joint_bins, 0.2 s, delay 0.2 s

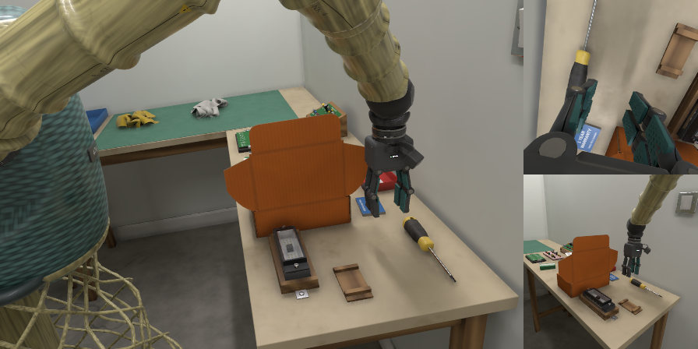R joints 117 23 42 96 -63 -54 -35, 778 -99 104, -1 1 -100, -100 3 1, 50. Torso joints 656. Camera 456 -809 549, 9 90 -42, 98 -15 -12

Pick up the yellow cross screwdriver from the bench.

120 124 129 114 130 127 120 115 128
